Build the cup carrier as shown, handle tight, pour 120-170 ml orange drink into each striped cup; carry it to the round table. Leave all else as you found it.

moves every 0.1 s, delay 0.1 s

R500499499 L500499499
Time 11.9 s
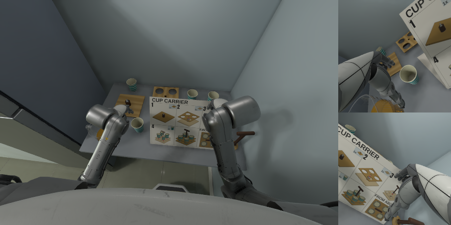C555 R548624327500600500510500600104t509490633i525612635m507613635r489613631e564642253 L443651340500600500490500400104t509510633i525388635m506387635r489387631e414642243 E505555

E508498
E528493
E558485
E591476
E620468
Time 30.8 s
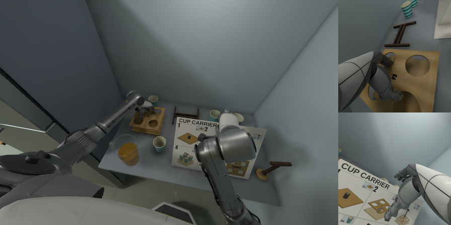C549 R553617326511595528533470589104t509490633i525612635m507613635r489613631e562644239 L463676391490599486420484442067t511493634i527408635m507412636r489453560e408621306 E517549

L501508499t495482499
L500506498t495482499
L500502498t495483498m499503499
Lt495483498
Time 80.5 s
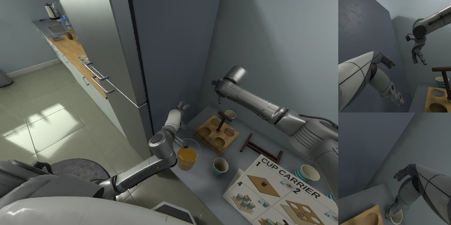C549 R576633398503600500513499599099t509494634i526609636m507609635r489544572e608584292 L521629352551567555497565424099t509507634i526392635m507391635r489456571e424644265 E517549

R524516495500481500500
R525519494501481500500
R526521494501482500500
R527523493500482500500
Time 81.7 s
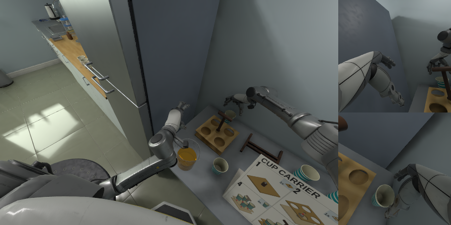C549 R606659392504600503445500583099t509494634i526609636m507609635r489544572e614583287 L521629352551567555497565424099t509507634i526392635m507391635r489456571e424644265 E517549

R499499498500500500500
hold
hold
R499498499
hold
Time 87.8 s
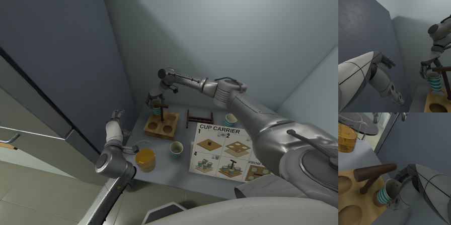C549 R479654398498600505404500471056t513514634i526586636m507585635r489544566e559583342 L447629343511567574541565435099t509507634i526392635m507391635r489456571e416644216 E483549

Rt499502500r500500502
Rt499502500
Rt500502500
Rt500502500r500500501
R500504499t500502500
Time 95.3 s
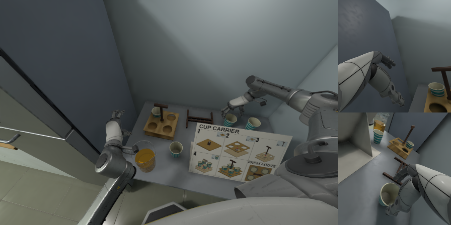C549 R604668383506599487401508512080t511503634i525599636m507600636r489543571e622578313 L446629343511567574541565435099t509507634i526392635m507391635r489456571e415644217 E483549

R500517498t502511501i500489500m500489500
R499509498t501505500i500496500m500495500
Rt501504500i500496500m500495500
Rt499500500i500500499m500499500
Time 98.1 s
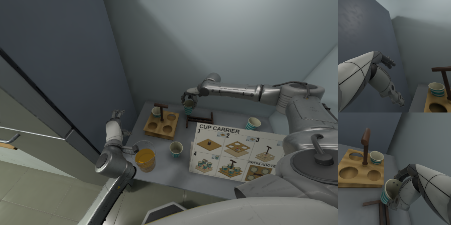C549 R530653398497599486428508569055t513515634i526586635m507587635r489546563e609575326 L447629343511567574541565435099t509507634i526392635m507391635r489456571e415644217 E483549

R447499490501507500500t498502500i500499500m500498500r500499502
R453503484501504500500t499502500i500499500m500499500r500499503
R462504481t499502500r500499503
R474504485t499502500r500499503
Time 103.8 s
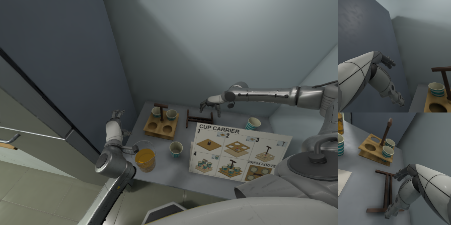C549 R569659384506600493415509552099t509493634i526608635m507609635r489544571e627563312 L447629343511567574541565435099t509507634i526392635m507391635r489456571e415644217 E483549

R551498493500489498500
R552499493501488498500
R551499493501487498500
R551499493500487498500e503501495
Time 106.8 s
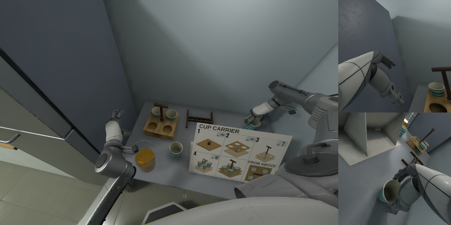C549 R640671375515599504401515493070t511507634i526593635m507594635r489544571e626575308 L446629343511567574541565435099t509507634i526392635m507391635r489456571e415644217 E483549

Rt500498500i500496500m500499500
Rt499501500i500499500m500499500
Rt499504500i499497500m500496499r500500498
Rt501512499i499494500m500493499r500500497
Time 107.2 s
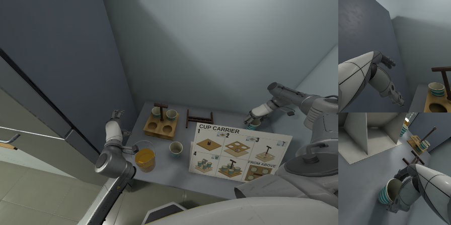C549 R640673374515599504401516493064t512509634i526588635m507591636r489544571e625577309 L446629343511567574541565435099t509507634i526392635m507391635r489456571e415644217 E483549

Rt500511499r500500497
Rt500511499i500493499m500493499r500500497
Rt500511499i500492499m500492499r500500497
Rt500511499r500500497
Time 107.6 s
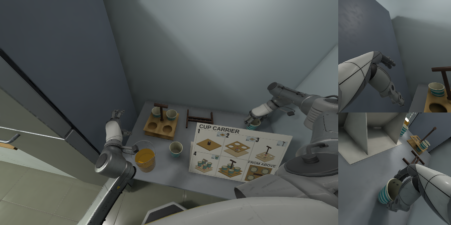C549 R640673374515599504401516493058t512513634i526586635m507588635r489544567e625577309 L446629343511567574541565435099t509507634i526392635m507391635r489456571e415644217 E483549

Rt500511499r500501497
R496490498500498500500t500510499r500501497
R490475498500496500500t500509500i499496500r500501497
R478467495501492500500t499506500i500497500m499496500r500501497
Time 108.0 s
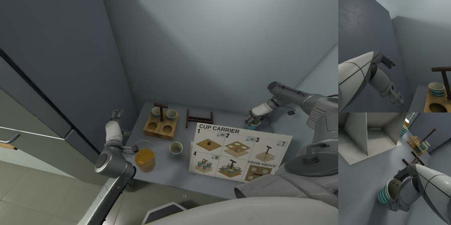C549 R639670374515599505402516491056t513514634i526584635m507586635r489545563e626576308 L446629343511567574541565435099t509507634i526392635m507391635r489456571e415644216 E483549

R462469491500487501500t499504500i500498500m499498500e514469490
R452474489500483501500t499502500i500499500r500500501
R450475491500482501500t499501500m500499500r500499503
R450476491499482501500t499501500i500500499r500499504
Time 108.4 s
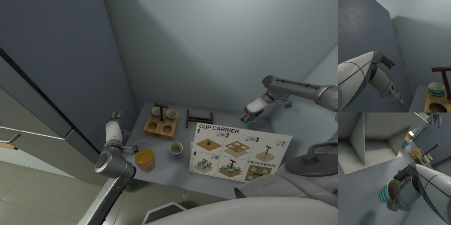C549 R623658372514599508405516472056t512513634i526584635m506586635r489545562e633563304 L446629344511567574541565435099t509507634i526392635m507391635r489456571e415644217 E483549

R450476491499482501500t499500500i500501500m501500500r500499504
R450475491500481501500t499500500r500499503
R450475491500481501500t499501500r500500503
R450475491500482501500t499503499i500498500m500498499
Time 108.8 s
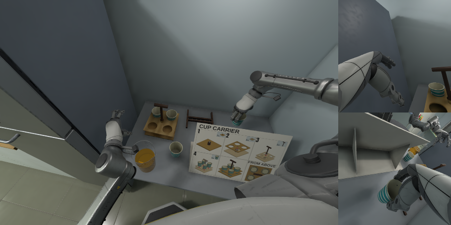C549 R602648368511599512417516447058t512512634i526586635m507587636r489544566e634557303 L446629343511567574541565435099t509507634i526392635m507391635r489456571e415644217 E483549

R449476490499482500500t499507499i500497500m499497499r500501499e492496512
R450476491499482500500t499507499r500500497e489497516
R450476491499482501500t499506500i500496500m500496500r500500497
R450476491499482501500t499504500i500497500r500500498
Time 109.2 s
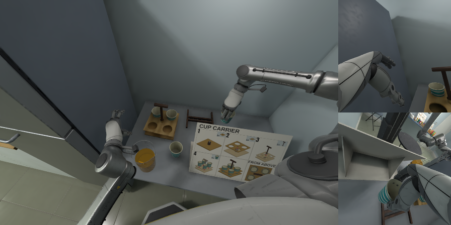C549 R578637365507599514436516425055t513514634i526584636m507586635r489544565e630554309 L447628343511567574541565435099t509507634i526392635m507391635r489456571e415644217 E483549

R450476491500482500500t498503500m500497500
R451476491500482500500t499503500i500499500m500498500r500500501
R451476491499482500500t499502500r500500502
R450478491499482500500t499502500m500499500r500499503
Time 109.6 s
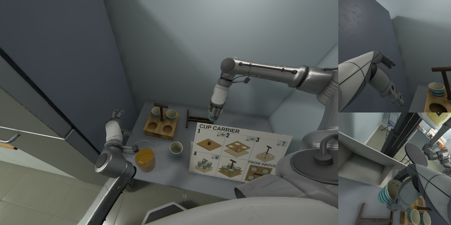C549 R560628362504599516456516412056t512513634i526584636m507585636r489545565e624556316 L447628343511567574541565435099t509507634i526392635m507391635r489456571e415644217 E483549

R449481492500482501500t499502500e469506528
R449486494500482501500t499502500r500500502e463507530
R449493497500482500500t500502500r500500502
R448502500500481500500t500502500
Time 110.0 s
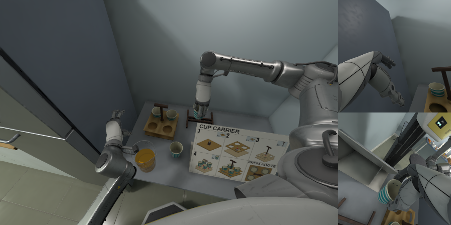C549 R535621360499599516485515402056t512512634i526584636m507585636r489544568e607561331 L447629343511567574541565435099t509507634i526392635m507391635r489456571e415644217 E483549

R448510502500481500500t500502500
R448515504500482500500t500502500r500500501
R449518505500482500500
R449519505501482501500e442512518
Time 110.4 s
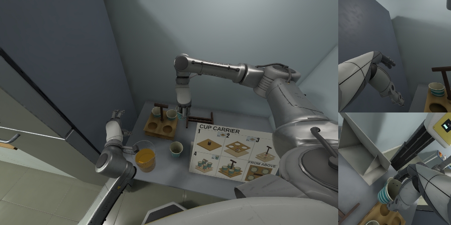C549 R516627361495599514509514401056t512512634i526584636m507585636r489544569e591567339 L447629343511567574541565435099t509507634i526392635m507391635r489456571e416644217 E483549

R450520505501482501500e442501516
R451519506501482500500e441500512
R451520506501482500500e438506507
R450521506501482501500e438503503
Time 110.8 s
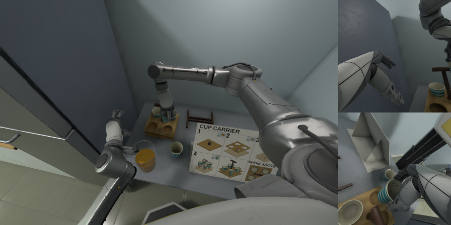C549 R494635364492599512535514408056t512512634i526584636m507585636r489544570e567569346 L447629343511567574541565435099t509507634i526392635m507391635r489456571e416644217 E483549

R450520506501482501500e437498499
R452521508502482501500e435502494
R456524510502482501500e435508488
R474525511501486501500
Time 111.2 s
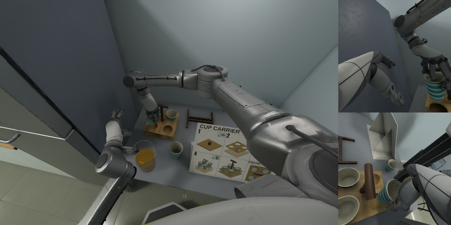C549 R473645368488599509559514420056t512512634i526584636m507586636r489544570e539570345 L447629343511567574541565435099t509507634i526392635m507391635r489456571e416644216 E483549

R501524513501493501500
R515518511
R513509506
hold
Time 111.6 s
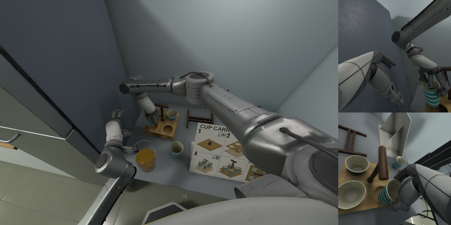C549 R472654373487599508566514427056t512512634i526584636m507586636r489544570e529575342 L447629343511567574541565435099t509507634i526392635m507391635r489456571e416644216 E483549

R501499499501500500500
hold
hold
hold
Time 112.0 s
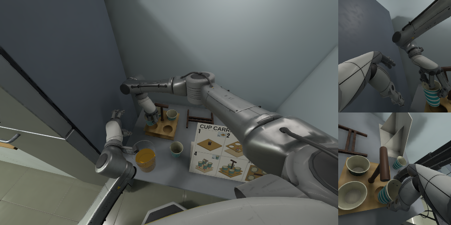C549 R472654373487599509566515427056t512512634i526584636m507586636r489544570e529575342 L447629343511567574541565435099t509507634i526392635m507391635r489456571e416644217 E483549

R503500500
hold
R502499499
hold
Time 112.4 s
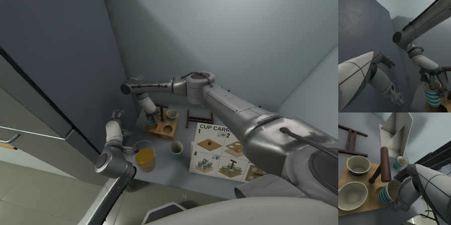C549 R473654373487599509566515427056t512512634i526584636m507586636r489544570e529575342 L447629343511567574541565435099t509507634i526392635m507391635r489456571e416644216 E483549

hold
R505506495
R509514493
R508519494
R504519497
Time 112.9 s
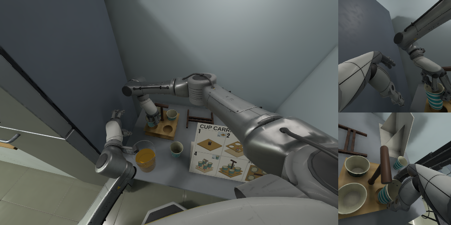C549 R474657372487599509566515427056t512512634i526584636m507586636r489544570e532577342 L447629343511567574541565435099t509507634i526392635m507391635r489456571e416644217 E483549

R500519499
R498518501
R497517502
R498516502
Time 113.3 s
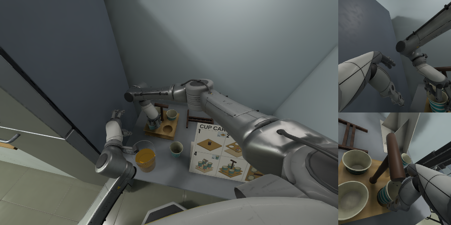C549 R475666372487599508566515427056t512512634i526584636m507586636r489544570e529582340 L447629343511567574541565435099t509507634i526392635m507391635r489456571e416644217 E483549

R499510501
R501503500
hold
hold
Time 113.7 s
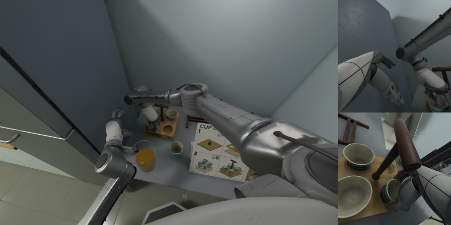C549 R474671373487599508566515427056t512512634i526584636m507586636r489544570e525584337 L447629343511567574541565435099t509507634i526392635m507391635r489456571e416644217 E483549

Rt500501500i499500500
Rt500501500i500500501m500499500
Rt500499500i500501500m500501500
hold
Rt500498500i500502499m500502500
Rm500502500
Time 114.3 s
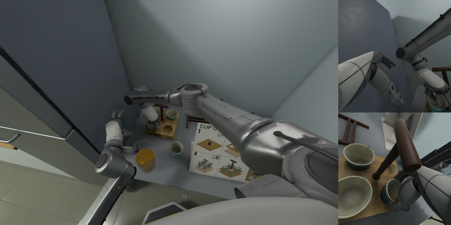C549 R474671373487599509566515427060t512511634i526585635m507587636r489544570e525584337 L447629343511567574541565435099t509507634i526392635m507391635r489456571e416644217 E483549

Rt499495500i500505500m500505500
Rt499493500i500511500m500509500r500500501
Rt498490500i500513500m500511500
Rt498490500i500513500m500512500r500500501
Rt498489500i500511500m500511500
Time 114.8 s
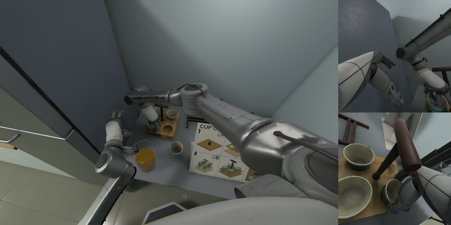C549 R474671373487599509566515427075t511504634i526595636m507595636r489544570e525584337 L447629343511567574541565435099t509507634i526392635m507391635r489456571e416644217 E483549

Rt499492500i500509500m500510500
Rr500500501
Rt500500499
Rt500501500
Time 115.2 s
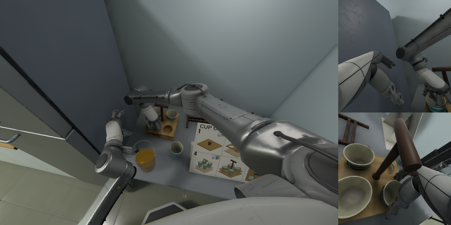C549 R474671373487599509566515427100t509493634i526608636m507608636r489544571e525584337 L447629343511567574541565435099t509507634i526392635m507391635r489456571e416644217 E483549

hold
hold
hold
R500490499
R500475500
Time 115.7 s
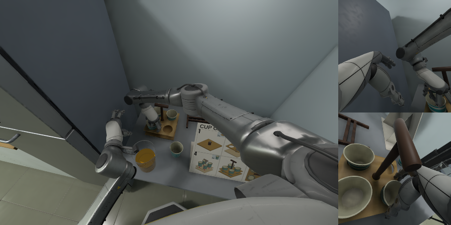C549 R474671373487599509566515427099t509493634i526608636m507609636r489544572e525584337 L447629343511567574541565435099t509507634i526392635m507391635r489456571e416644217 E483549

R505468494501501499500e517482512
R515473483501504498500e531485513
R524482472500506498500e540493511
R531492465499508497500e544500506
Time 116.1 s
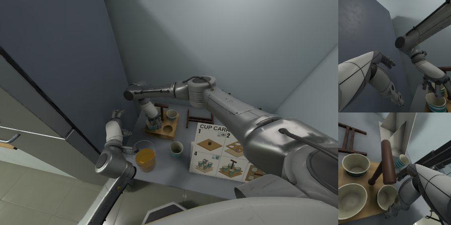C549 R476660370489599511565516425099t509493634i526608636m507609636r489544572e534578342 L447629343511567574541565435099t509507634i526392635m507391635r489456571e416644216 E483549

R533498462499509497500e542503503
R533501461500509496500e538503501
R533501460500509496500
R533501460499508496500
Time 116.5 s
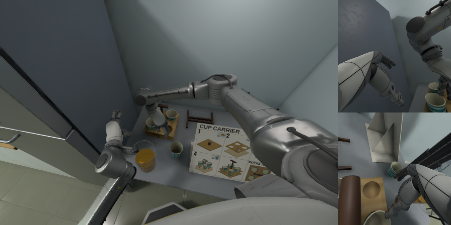C549 R489658355494599513556514418099t509493634i526608636m507609636r489544572e553578344 L447629343511567574541565435099t509507634i526392635m507391635r489456571e416644216 E483549

R533500461499509496500
R533500461499509496500
R530501464499508497500
R525501469499507497500
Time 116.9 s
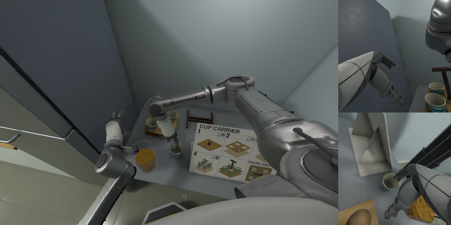C549 R505658337502599514545512411099t509493634i526608636m507609636r489544572e572580342 L447629343511567574541565435099t509507634i526392635m507391635r489456571e416644217 E483549

R517500478499505497500
R508500490
hold
hold
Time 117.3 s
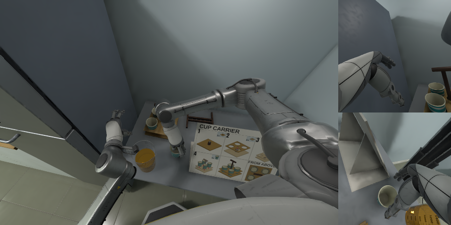C549 R511659330505599513540510409099t509493634i526608636m507609636r489544572e576581341 L447629343511567574541565435099t509507634i526392635m507391635r489456571e415644217 E483549

hold
hold
hold
R499499498
hold
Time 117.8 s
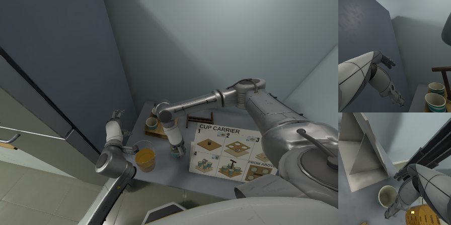C549 R511659330505599513540510409099t509493634i526608636m507609636r489544572e576581340 L447629343511567574541565435099t509507634i526392635m507391635r489456571e416644217 E483549

hold
hold
R498509500t501503500i500497500m500498500
R497520501500500501500t501506500i500493500m500494500
R498523501t502509500i500491500m500491500
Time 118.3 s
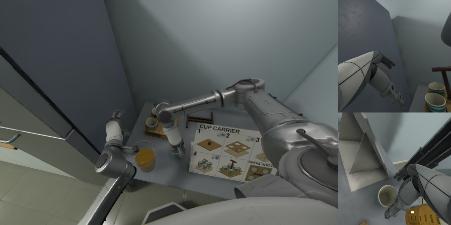C549 R510662330505599513540510409096t510495634i526606636m507608636r489544572e574583340 L447629343511567574541565435099t509507634i526392635m507391635r489456571e416644217 E483549

R499521501t502510500i500490500m500489500
R500520499t502511500i500490500m500489500
R500517499t502511500i500489500m500489500
R500510499t500501500i500501500m500498500
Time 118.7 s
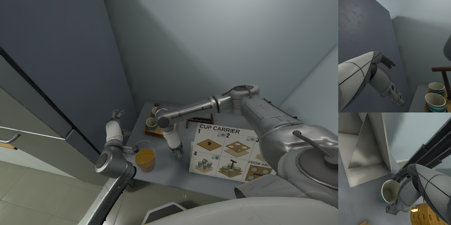C549 R509671330505599512540509409071t512507634i526594636m507595636r489544572e573588338 L447629343511567574541565435099t509507634i526392635m507391635r489456571e416644217 E483549

Rt500504500i500499500m500498499r500500499
Rt500509500i499496500m500496499r500500497
Rt501513500i499492500m500493499
Rt500499500i500501500m500499500r500500501
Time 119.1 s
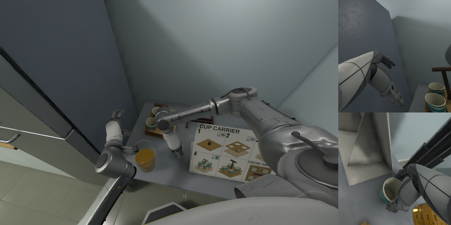C549 R509673330504599513540510409061t512513634i526591636m507590635r489544570e573589338 L447629343511567574541565435099t509507634i526392635m507391635r489456571e416644217 E483549

Rt500502500i500499500m500499500
Rt500506500i500497500m500497500r500500499
Rt500512499i500494500m500495500r500500497
R500496499t500511499
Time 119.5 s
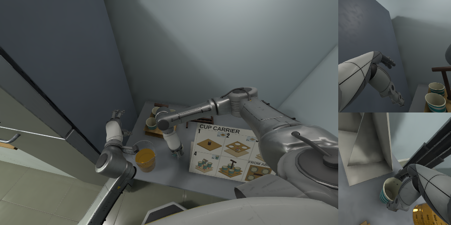C549 R509673330504599513540510409061t512514634i526591636m507590635r489544571e573589338 L447629343511567574541565435099t509507634i526392635m507391635r489456571e416644217 E483549

R499484502500498500500t500511499i499494500m499493499r500500497
R497471508500496500500t500511499i499493500r500500497
R493467520500492500500t500511498i499493499m500493498
R489471532500487500500t500511499m500494499r500501497
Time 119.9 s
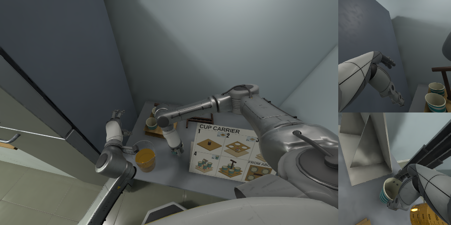C549 R509667332504599513542510410057t513516634i525589636m507588635r489544566e573585339 L447629343511567574541565435099t509507634i526392635m507391635r489456571e416644217 E483549

R486476540500484499500t500510499r500501497e474478512
R485480543500484499500t499507499i500496500m500496500e471479511
R485487544501484500500t499505500i500498500m500498500r500501498
R486493543501484500500t499503500i500499500e470486506
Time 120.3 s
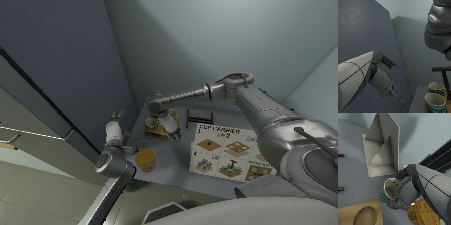C549 R504656348501599513561509421054t513517634i525587635m507587635r489545563e564576344 L447629343511567574541565435099t509507634i526392635m507391635r489456571e416644217 E483549

R488497538501487500500t499502500m500499500r500500501e468483506
R489498530501491500500t498501500i501500500r500499503
R494499517502495500500t498501500r500499504
R498499505t499500500m500500499r500499504
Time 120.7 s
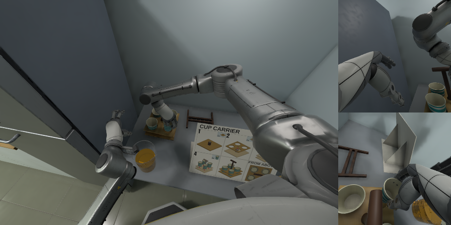C549 R498655366498599512575509434055t513516634i526588635m507587635r489545564e552570346 L447629343511567574541565435099t509507634i526392635m507391635r489456571e416644216 E483549

R501499500501500500500t499501500
Rt499501500i500501500r500500502
Rt499501499i499500500r500500502
R500501499t499504499i499498500m500498500r500500501
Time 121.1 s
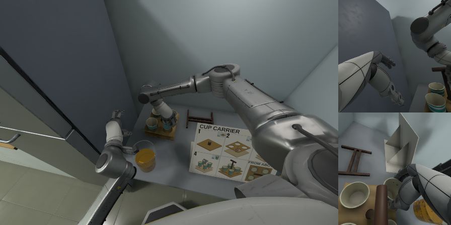C549 R498654367498599513575510435056t513515634i526588635m507587635r489544567e551570346 L447629343511567574541565435099t509507634i526392635m507391635r489456571e416644216 E483549

R499508500t499506499r500500499
R498515501t499508499i500496500m500496500r500500497
R498518501t499507500i500497500m500497500
R500518500t499506500r500501497
